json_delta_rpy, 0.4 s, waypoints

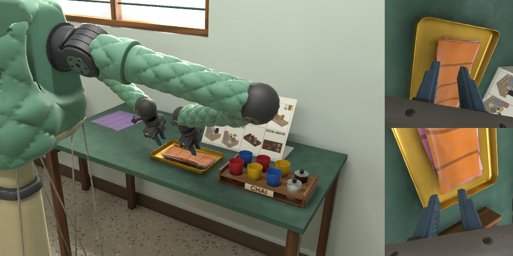R 513 -402 881, 46 -4 -88, 88 -8 47, 26. L 530 -217 881, 47 -4 -88, 88 -7 47, 26. Base. Camera -855 -1087 1626, 82 42 -39, 46 -89 1

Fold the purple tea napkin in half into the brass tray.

{"right": {"position": {"x": 6.4, "y": 11.5, "z": 0.1}, "rotation": {"roll": 0.2, "pitch": 1.0, "yaw": 0.0}, "grip": 0.33}, "left": {"position": {"x": 5.6, "y": 10.4, "z": 0.8}, "rotation": {"roll": 0.2, "pitch": 1.0, "yaw": 0.0}, "grip": 0.33}, "base": {"forward": 0.1, "left": 0.1, "turn_left": 0.1}}
